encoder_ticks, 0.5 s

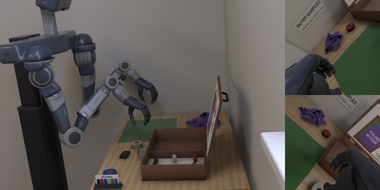R joints -30 19 -18 109 -13 -94 28, 399 52 120, 0 0 -100, 96 28 0, 35, tips 15 20 124, 21 71 126, 4 71 125, -12 72 122, -28 74 109. L joints 106 11 -60 123 35 -95 -34, 350 379 125, 4 5 -100, -100 5 -4, 36, tips 15 -20 124, 21 -71 126, 4 -71 125, -12 -71 122, -28 -74 109. Torso joints 604. Base. Camera 956 -1559 696, -30 92 -25, 95 28 -10
1711,2261,1838,3284,1897,977,2365,35,15,20,124,21,71,126,4,71,125,-12,72,122,-28,74,109,3256,2176,1363,3449,2450,970,1662,36,15,-20,124,21,-71,126,4,-71,125,-12,-71,122,-28,-74,109,604,0,0,2048

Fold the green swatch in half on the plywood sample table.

1623,2299,1791,3234,1883,968,2448,31,15,24,124,21,71,125,4,70,125,-12,72,122,-28,73,109,3240,2147,1469,3444,2450,917,1564,32,15,-23,124,21,-71,125,4,-70,125,-12,-71,122,-27,-73,109,603,0,0,2048
